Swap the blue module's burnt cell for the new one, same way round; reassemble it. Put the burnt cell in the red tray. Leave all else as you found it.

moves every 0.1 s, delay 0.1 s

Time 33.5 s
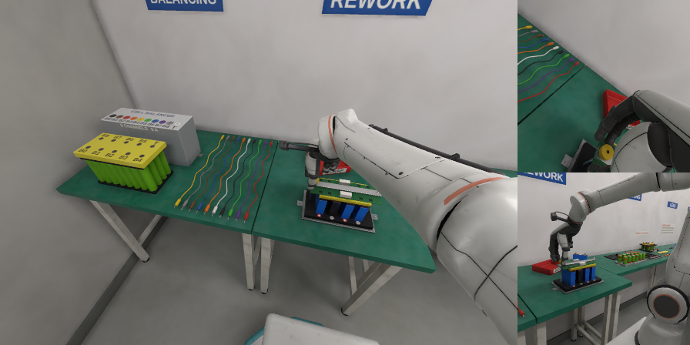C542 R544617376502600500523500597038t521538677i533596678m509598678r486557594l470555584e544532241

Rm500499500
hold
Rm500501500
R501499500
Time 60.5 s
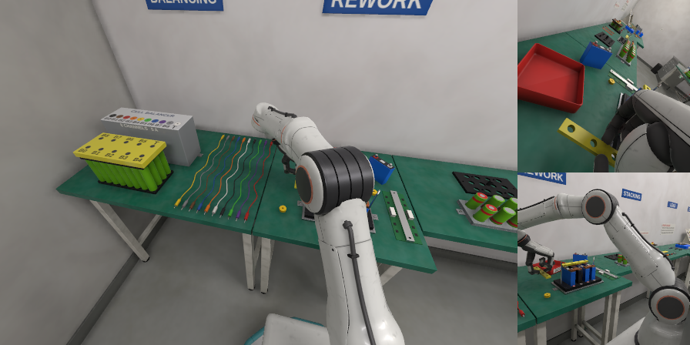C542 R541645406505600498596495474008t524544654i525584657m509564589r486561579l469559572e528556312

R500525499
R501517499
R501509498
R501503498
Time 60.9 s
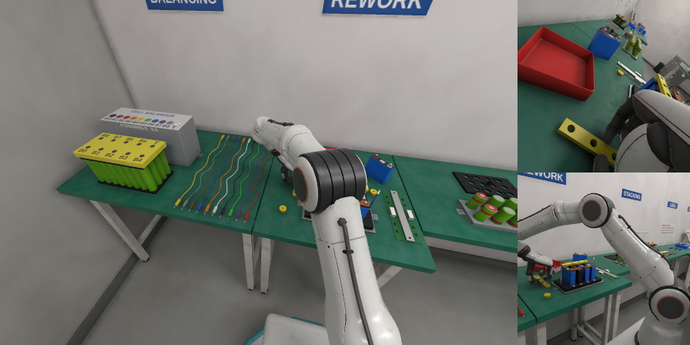C542 R541655406504600498597496475008t524544654i525584657m509564589r486561579l469559572e528559314

hold
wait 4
R501498499
hold
hold
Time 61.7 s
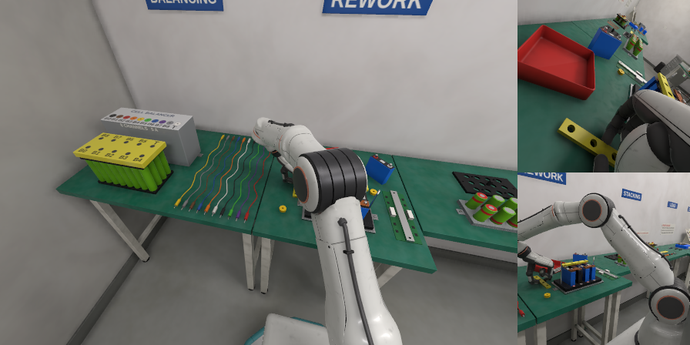C542 R541655406504600498597496475008t524544654i525584657m509564589r486561579l469559572e528559314

hold
Rt501505498i501495498
Rt500501500i500499500
Rt500499500i500501500
Rt500499500i500501500
Rt500498499i500502499
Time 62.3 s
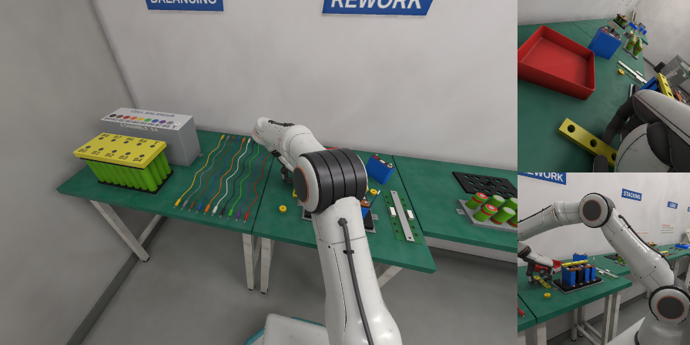C542 R541655406504600498597496475011t524543655i525586657m509564589r486561579l469559572e528559314

Rt500498499i500502499
Rt500494500i499508499m500499504r500499502l500499502
Ri499508500m500498509r500495505l501496504
Rt500498500m500497511r500497508l501497507
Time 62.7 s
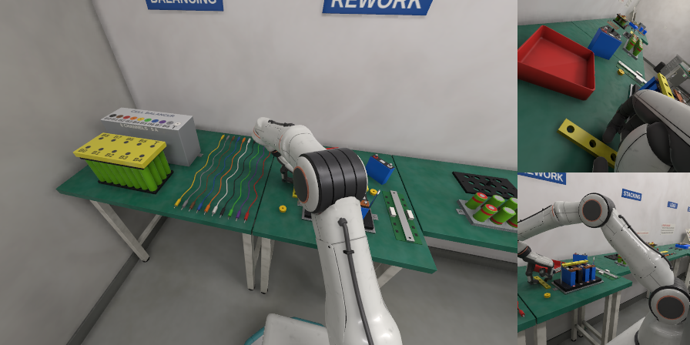C542 R541655406504600498597496475017t524539654i525591656m509563591r486560581l469558573e528559314

Rm500499510r500499505l501499505
Rt500501500m500501507r500500503l501500503
Rr500500503l501500502
Rm499501502l500500502
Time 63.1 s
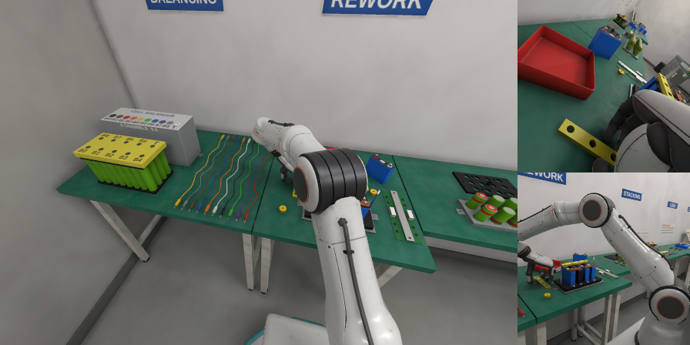C542 R541655406504600498597496475019t524538654i524595657m509562604r486557588l470556579e528559314

Rr500500503l500500502
Rm500500501r500500503l500500502
R501496499r500500503l501500503
R501486499r500500503
R502474498l501500502
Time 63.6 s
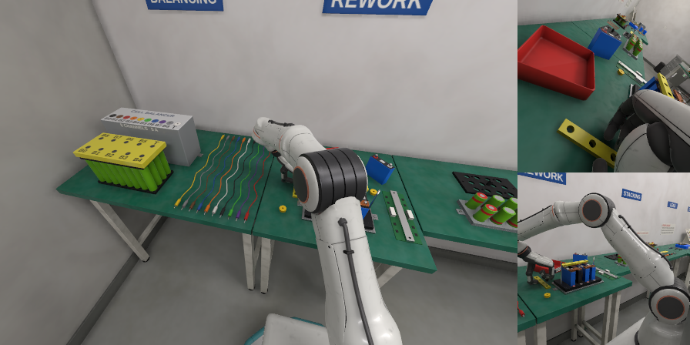C542 R541655406504600498597496475019t524538654i524595657m509562605r486557592l470556583e528559314

R504463496500496500500l500500501
R508457493500491500500
R514455489500482500500
R519460486500474500500
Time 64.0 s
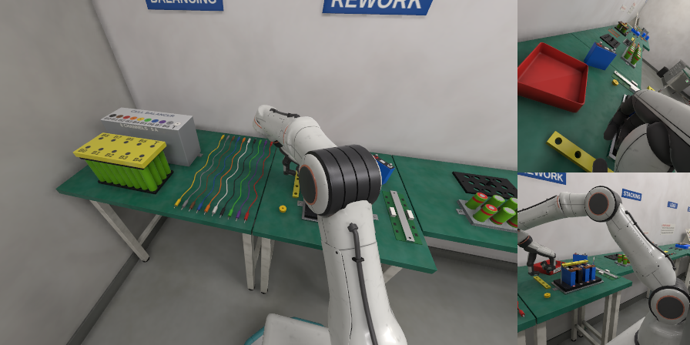C542 R543640405504600499598496481019t524538654i524595657m509562605r486557594l470556585e530553308

R521467483500471500500
R523474482500471500500
R523480482500471500500
R524484481501471500500
